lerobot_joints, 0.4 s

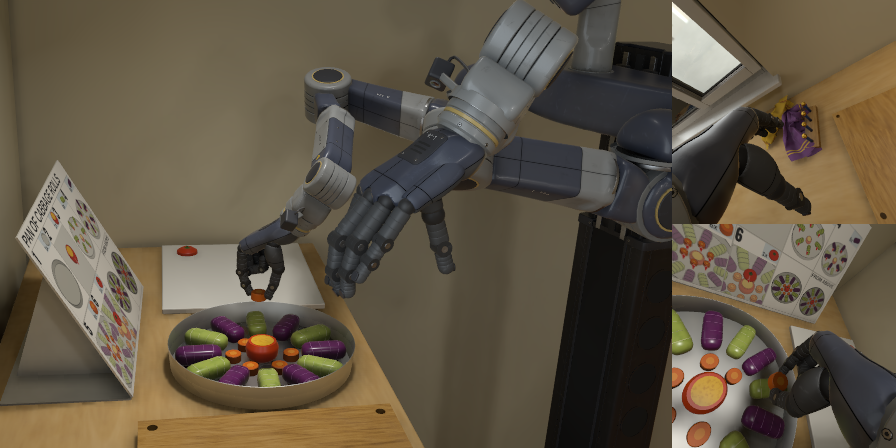R joints 44 94 -108 108 53 -86 115, 486 -238 95, 0 0 -100, 72 -70 0, 11, tips 15 29 124, 15 64 126, 6 45 63, -10 43 56, -22 42 50. L joints -7 105 61 66 -60 -101 -51, 580 380 387, 0 0 -100, -100 0 0, 96, tips 15 12 123, 21 -106 124, 4 -106 125, -13 -107 122, -28 -104 102. Torso joints 549. Base. Camera 945 1009 675, -41 -85 -32, -91 42 5
{"right_j1.pos": 44.4, "right_j2.pos": 93.8, "right_j3.pos": -107.6, "right_j4.pos": 108.1, "right_j5.pos": 52.6, "right_j6.pos": -86.0, "right_j7.pos": 114.7, "right_grip.pos": 11, "right_thumb_x.pos": 15.2, "right_thumb_y.pos": 28.8, "right_thumb_z.pos": 124.4, "right_index_x.pos": 15.0, "right_index_y.pos": 64.0, "right_index_z.pos": 125.6, "right_middle_x.pos": 6.4, "right_middle_y.pos": 44.8, "right_middle_z.pos": 63.2, "right_ring_x.pos": -10.0, "right_ring_y.pos": 43.2, "right_ring_z.pos": 55.7, "right_little_x.pos": -21.9, "right_little_y.pos": 41.8, "right_little_z.pos": 50.4, "left_j1.pos": -7.1, "left_j2.pos": 105.2, "left_j3.pos": 61.5, "left_j4.pos": 65.9, "left_j5.pos": -60.1, "left_j6.pos": -101.2, "left_j7.pos": -51.0, "left_grip.pos": 100, "left_thumb_x.pos": 15.1, "left_thumb_y.pos": 12.0, "left_thumb_z.pos": 123.1, "left_index_x.pos": 21.1, "left_index_y.pos": -105.7, "left_index_z.pos": 124.2, "left_middle_x.pos": 4.0, "left_middle_y.pos": -106.2, "left_middle_z.pos": 125.3, "left_ring_x.pos": -12.5, "left_ring_y.pos": -106.9, "left_ring_z.pos": 121.5, "left_little_x.pos": -28.1, "left_little_y.pos": -104.4, "left_little_z.pos": 102.2, "t1.pos": 548.6, "forward.pos": 0.0, "left.pos": 0.0, "turn_left.pos": 0.0}

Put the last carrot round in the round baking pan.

{"right_j1.pos": 35.6, "right_j2.pos": 87.7, "right_j3.pos": -110.9, "right_j4.pos": 106.2, "right_j5.pos": 48.9, "right_j6.pos": -89.6, "right_j7.pos": 122.5, "right_grip.pos": 0, "right_thumb_x.pos": 16.3, "right_thumb_y.pos": 40.9, "right_thumb_z.pos": 121.4, "right_index_x.pos": 17.4, "right_index_y.pos": 51.7, "right_index_z.pos": 122.4, "right_middle_x.pos": 6.3, "right_middle_y.pos": 44.8, "right_middle_z.pos": 63.1, "right_ring_x.pos": -10.1, "right_ring_y.pos": 43.4, "right_ring_z.pos": 55.6, "right_little_x.pos": -21.5, "right_little_y.pos": 41.9, "right_little_z.pos": 50.4, "left_j1.pos": -7.2, "left_j2.pos": 105.0, "left_j3.pos": 61.6, "left_j4.pos": 66.2, "left_j5.pos": -60.0, "left_j6.pos": -101.1, "left_j7.pos": -51.1, "left_grip.pos": 100, "left_thumb_x.pos": 15.1, "left_thumb_y.pos": 12.0, "left_thumb_z.pos": 123.1, "left_index_x.pos": 21.1, "left_index_y.pos": -105.7, "left_index_z.pos": 124.2, "left_middle_x.pos": 4.0, "left_middle_y.pos": -106.2, "left_middle_z.pos": 125.3, "left_ring_x.pos": -12.5, "left_ring_y.pos": -106.9, "left_ring_z.pos": 121.5, "left_little_x.pos": -28.1, "left_little_y.pos": -104.4, "left_little_z.pos": 102.2, "t1.pos": 550.1, "forward.pos": 0.0, "left.pos": 0.0, "turn_left.pos": 0.0}
